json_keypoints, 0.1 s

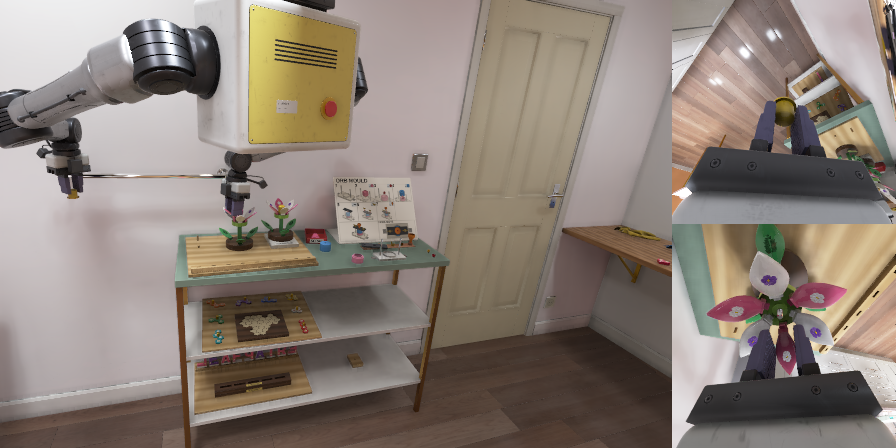R 407 -118 874, -2 10 -99, -100 -8 1, 25. L 628 297 945, 0 0 -100, 28 -96 0, 22. Base. Camera -726 519 1280, 67 -67 -32, -68 -72 8
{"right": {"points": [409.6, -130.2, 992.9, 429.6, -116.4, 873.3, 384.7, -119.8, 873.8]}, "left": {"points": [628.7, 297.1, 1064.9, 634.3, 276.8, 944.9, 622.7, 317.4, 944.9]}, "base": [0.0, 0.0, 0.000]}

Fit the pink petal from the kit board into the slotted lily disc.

{"right": {"points": [410.3, -131.2, 991.8, 429.5, -117.4, 872.1, 386.2, -120.7, 872.7]}, "left": {"points": [628.7, 297.1, 1065.0, 631.3, 287.4, 945.0, 625.8, 306.8, 945.0]}, "base": [0.0, -0.1, 0.000]}
